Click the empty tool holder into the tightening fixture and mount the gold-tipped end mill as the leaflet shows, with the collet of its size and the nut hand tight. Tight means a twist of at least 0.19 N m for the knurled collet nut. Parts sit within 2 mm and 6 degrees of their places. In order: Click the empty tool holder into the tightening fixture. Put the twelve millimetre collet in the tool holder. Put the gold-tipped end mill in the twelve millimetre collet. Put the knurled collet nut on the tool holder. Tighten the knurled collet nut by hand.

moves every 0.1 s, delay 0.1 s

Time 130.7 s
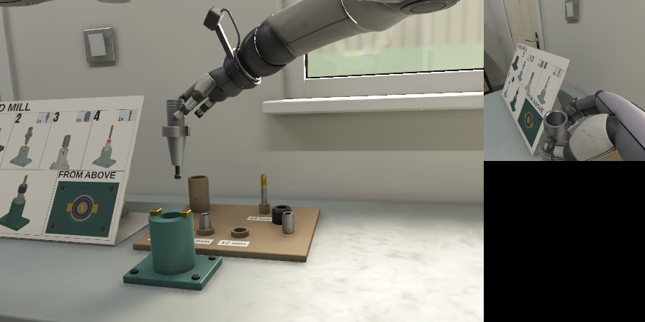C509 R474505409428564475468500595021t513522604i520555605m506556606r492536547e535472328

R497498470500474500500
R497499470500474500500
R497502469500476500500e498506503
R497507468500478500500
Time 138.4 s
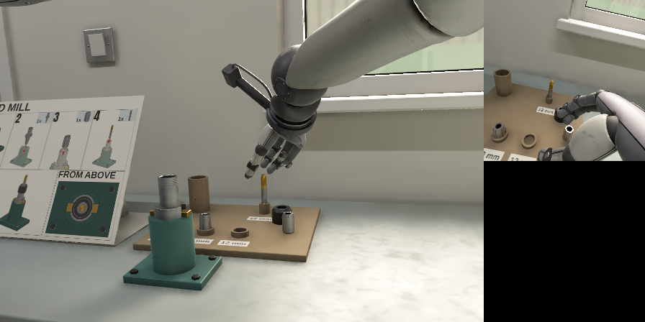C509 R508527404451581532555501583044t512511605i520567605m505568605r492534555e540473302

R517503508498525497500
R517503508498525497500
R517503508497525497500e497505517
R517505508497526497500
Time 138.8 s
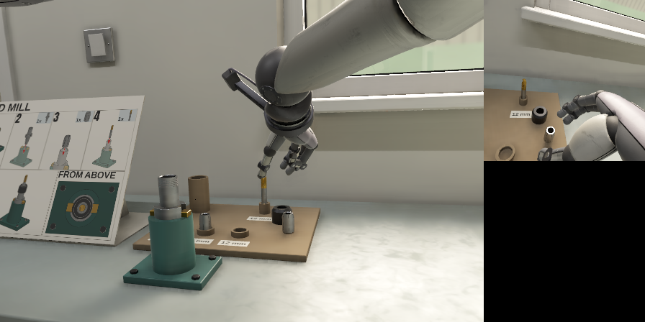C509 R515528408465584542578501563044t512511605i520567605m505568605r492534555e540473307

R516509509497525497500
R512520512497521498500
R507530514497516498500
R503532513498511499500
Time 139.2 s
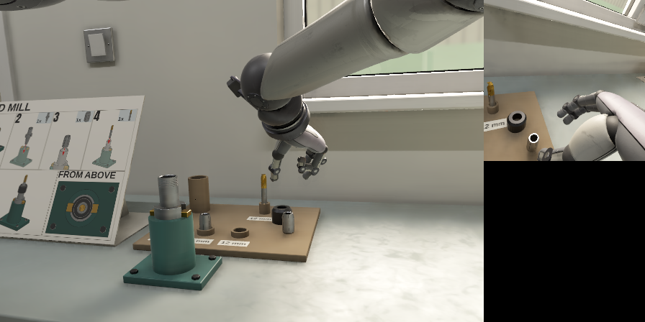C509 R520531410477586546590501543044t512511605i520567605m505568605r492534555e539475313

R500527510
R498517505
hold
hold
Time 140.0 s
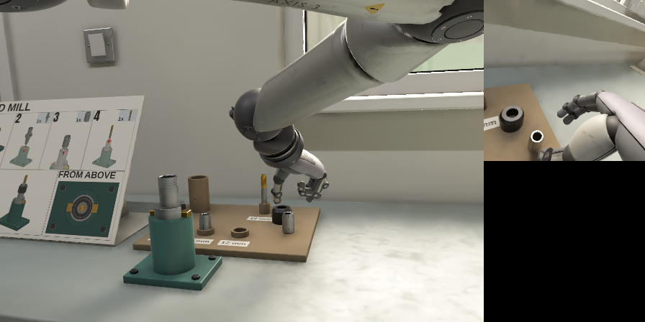C509 R521541414483587547594500534044t512511605i520567605m505568605r492534555e537478321

R498504502
R496510506
R495518510
R494523513
R494522512
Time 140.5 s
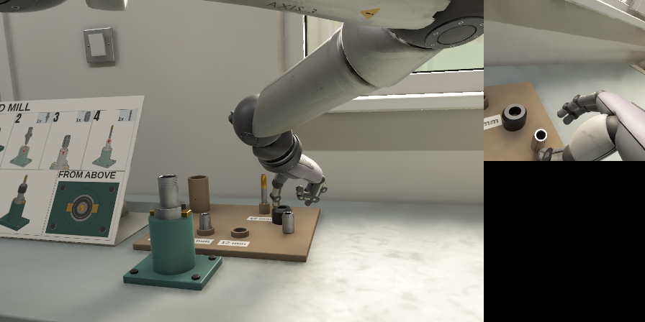C509 R520545416482587547594501534044t512511605i520567605m505568605r492534555e536480325

R494518510
R496511506
hold
hold
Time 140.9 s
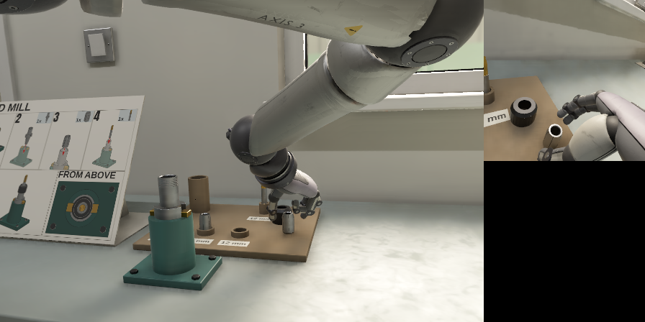C509 R519550419483587547594501534044t512511605i520567605m505568605r492534555e534482329

hold
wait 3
Rt500506500i500495500m500495500
hold
Ri500495500m500495500
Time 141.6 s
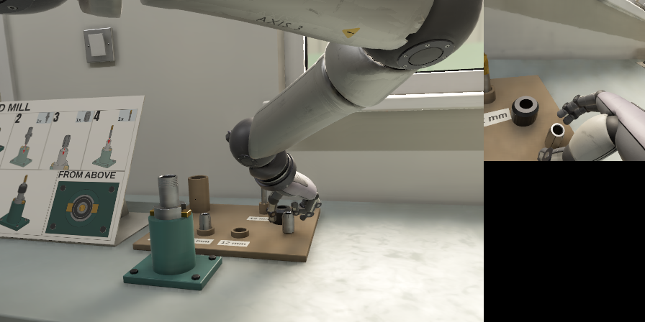C509 R519551419483587547594500534039t512514605i520565605m505565605r492534555e534482329

Rt500505500i500495500m500495500
Rt500505500i500495500m500495500
Rt500505500i500495500m500495500
Rt500505500i500495500m500495500
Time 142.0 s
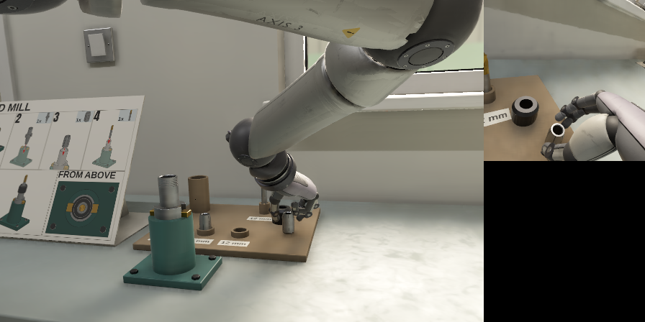C509 R519551419483587547594500534027t513519605i520559605m505559605r492534555e534482329

Rt500505500i500495500m500495500
Rt500505500i500495500m500495500
Rt500505500i500495500m500495500
Rt500501500i500495500m500501500
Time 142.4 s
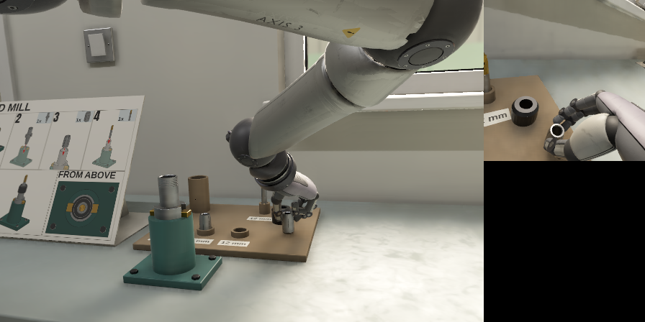C509 R519551419483587547594500534017t513524605i520553605m505554606r492534555e534482329

Rt500504499i500499500m500498499
R499500500t500508497i500498499m500496498r500500499
Rr500500497
R499496500i499497499
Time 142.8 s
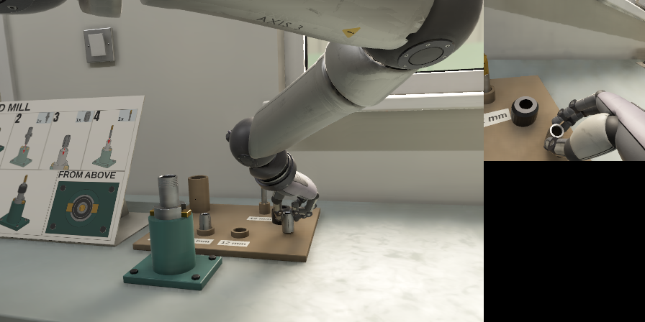C509 R519551419483587547594500534016t513525605i520552606m505554605r492534555e534482329

R499489500t501506499
R498475499500499500500r500500498
R496458497500497500500t501507499r500500498
R490448493500492500500
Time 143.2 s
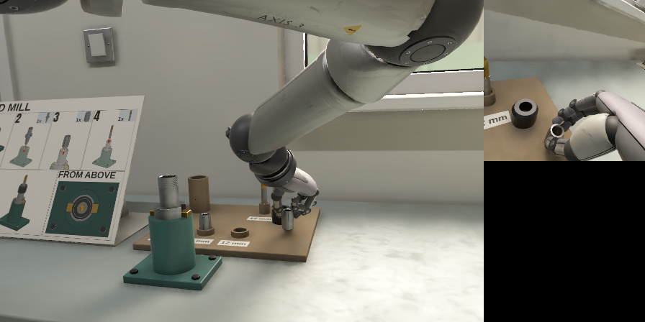C509 R519547419482587547594501534015t513525605i520552605m505554605r492534551e535480327

R484448488500486500500t501508498r500501498
R478456484500480500500t501509497i500496498m500495498
R474467482500477500500r500501498
R472475481500475500500r500501498
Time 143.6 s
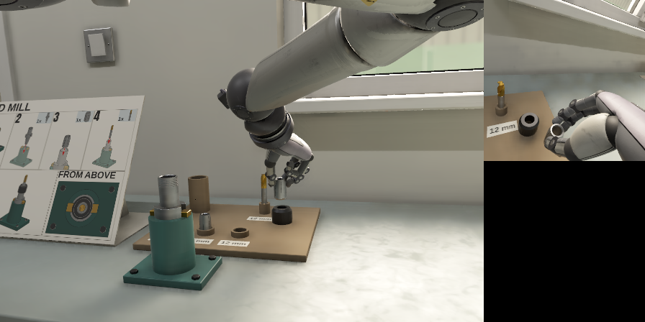C509 R515533417477587544589501546015t513526605i520552605m505554605r492535549e537475322

R471479480501474500500i499496499
R471481480501474500500
R471481480500474500500
R471482481500474500500
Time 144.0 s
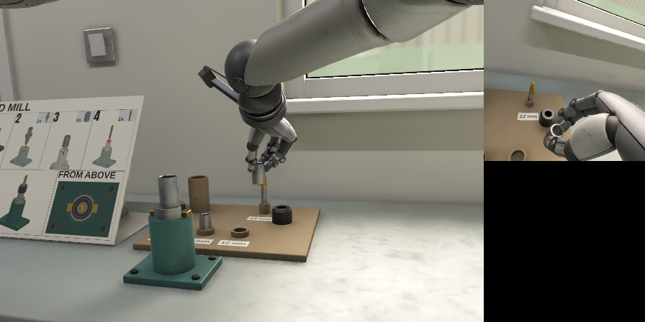C509 R505526410466587536573500568014t513526604i520552605m506554605r492536547e539473313

R471482481500474500500
R471482481500474500500
R471482481500474500500
R470481481501474500500
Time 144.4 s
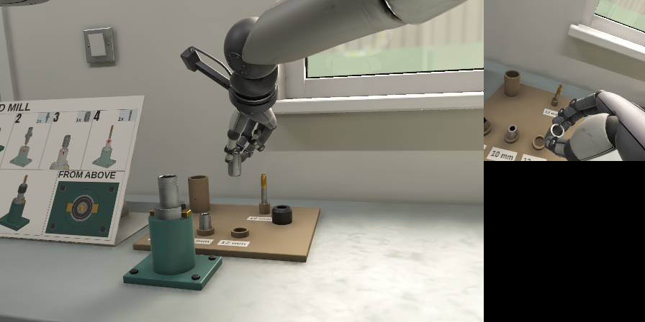C509 R495519403456587523548501588014t513526604i520552605m506554605r492536547e540471307

R470482481501474500500
R470482481500474500500
R470482481500474500500
R470486481500475500500
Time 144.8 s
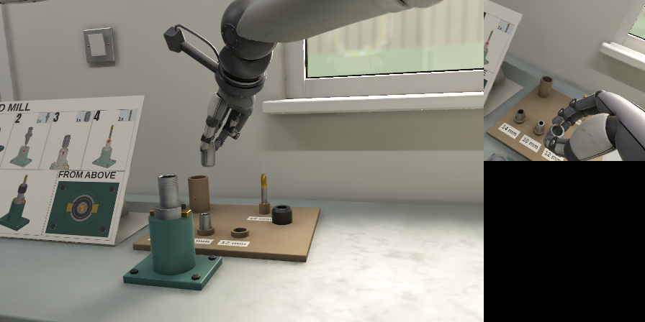C509 R487515398452587512525500597014t513526604i520552605m506554605r492536547e540471305

R469493480500477500500
R471501481500482500500
R477509485500488501500
R484511490
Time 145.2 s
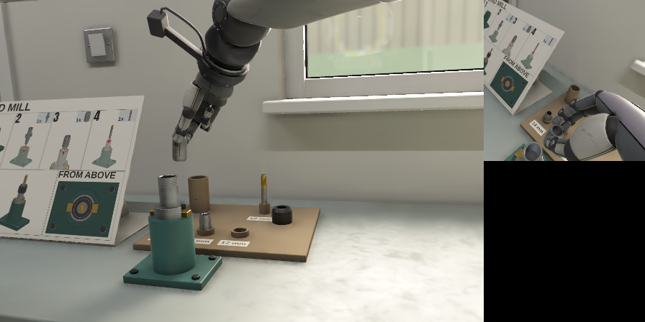C509 R476512391450587499498500600014t513526604i520552605m506554605r492536547e540470306

R491508494
hold
hold
hold
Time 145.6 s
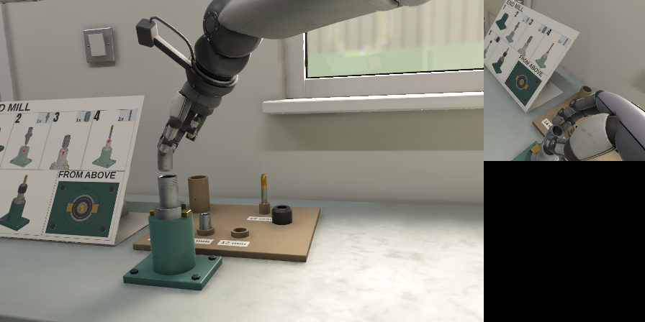C509 R473515389450586497494500600014t513526604i520552605m506554605r492536547e540471306

hold
hold
hold
R499500501
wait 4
R500503501
R501507502
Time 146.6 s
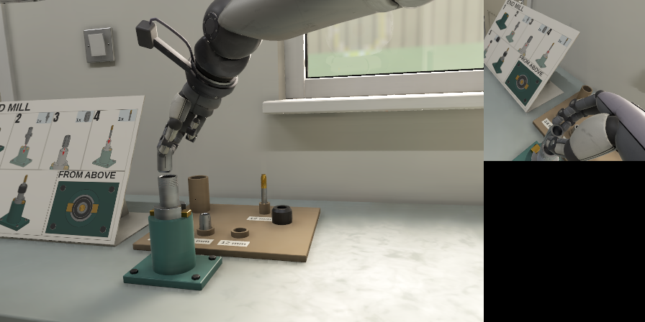C509 R473515389449586497494500600014t513526604i520552605m506554605r492536547e540471306

R501511501
R500513501
R499514500
R498513500
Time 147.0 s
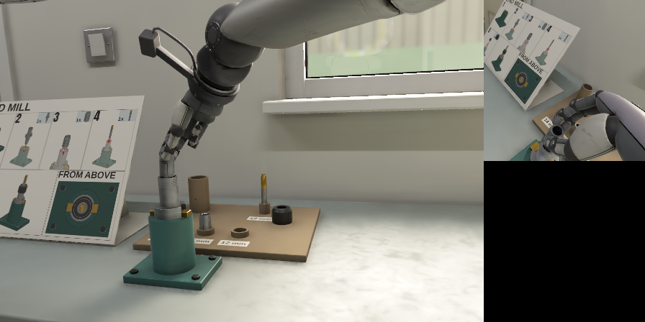C509 R474518389449586497494500600015t513526604i520552605m506554605r492536547e540471307

R498509500
hold
hold
hold
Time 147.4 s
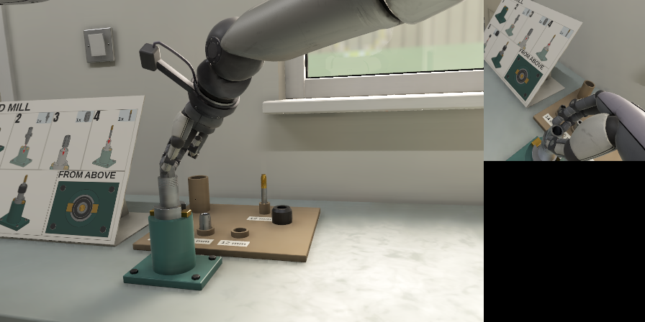C509 R474521389450586497494500600015t513526604i520552605m506554605r492536547e540472307

hold
R499500500500501499500t501504499i500498499m500497499
Rt500499500i500499500m500499500
Rt500499500i500502500m500502500
R499498500500499500500t500498500i500503500m500503500
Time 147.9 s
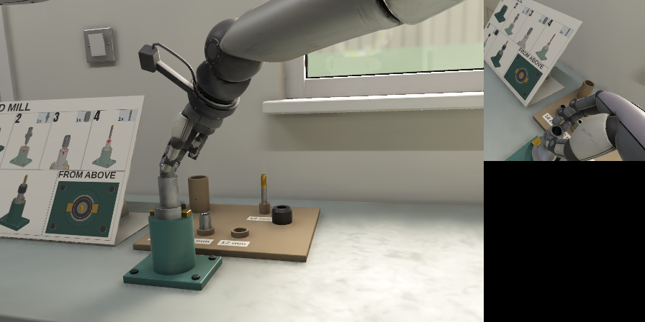C509 R474522389450587497495500600016t513524605i520552605m506554605r492536547e540472307

R500493500t500497500i500505500m500505500
R503485501t500493500i500508500m500506500r500499503
R507474504500502500500r500498505
R511467508500504499500r500498505
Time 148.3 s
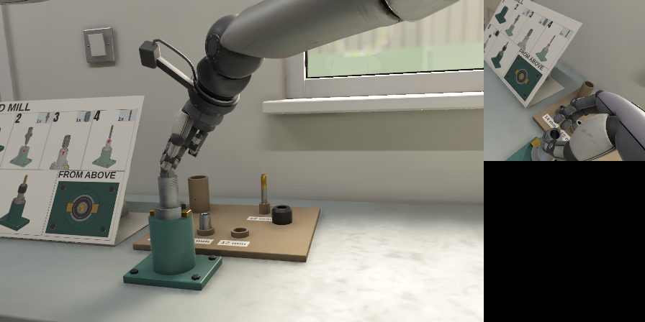C509 R474519390450587497494500600027t513519605i520559605m506560605r492535549e540471306

R515472517500510497500r500499505
R518484525500515496500
R520495533500520494500
R522501538500522494500e497501524
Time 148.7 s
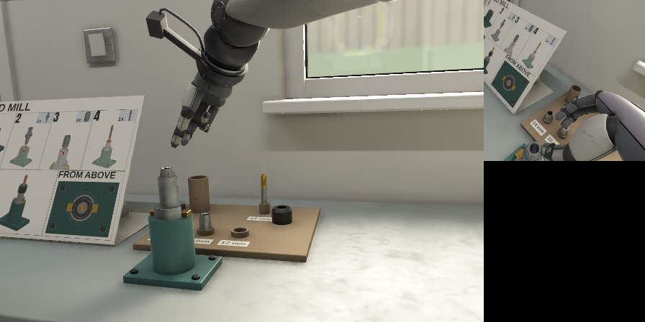C509 R480511395452588502505500600032t513517604i520561605m506561605r492533555e540469308

R523504540499524493500e496502528
R523506541499524494500e494503530
R523506541498525493500
R523507541498525493500
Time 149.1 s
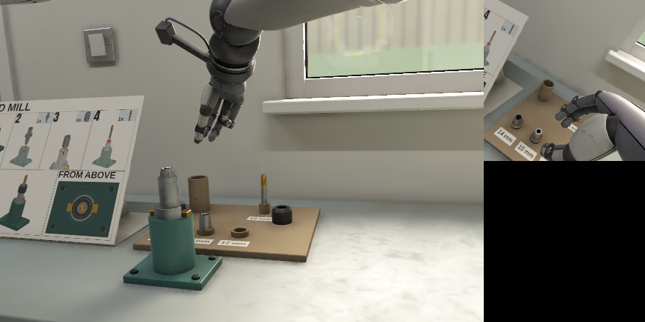C509 R488513408460591512530501595032t513517604i520561605m506561605r492534555e538470318

R523506542498525493500
R523506542498525494500
R524506542497525494500
R523507541496525494500
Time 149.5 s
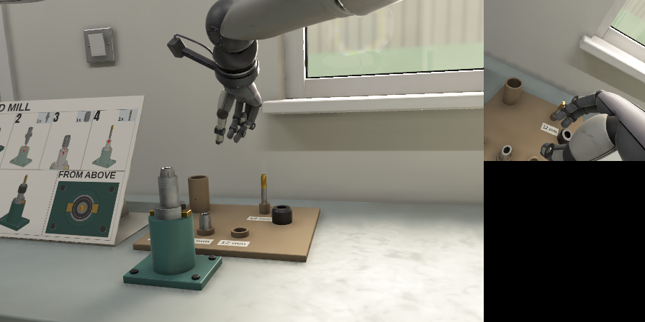C509 R496515421471594518555501584032t513517604i520561605m506561605r492534555e534469330

R523506541496524494500
R523506542496524494500e472501542
R523508542496524495500e468504543
R522513541495524496500e464507542
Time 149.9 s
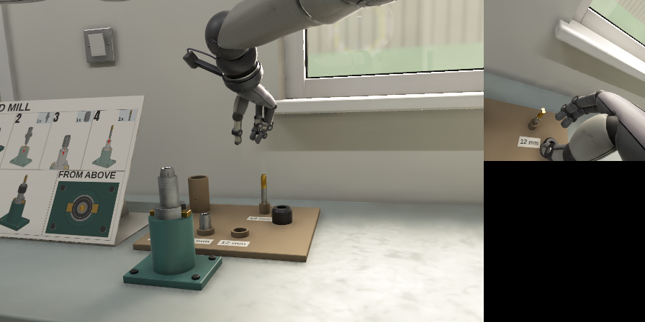C509 R505518435482596520575501566032t513517604i520561605m506561605r492534555e526469343

R517524535496520497500e464511538
R511534528497515497500e466515532
R505536518498509498500e474518523
R502530510
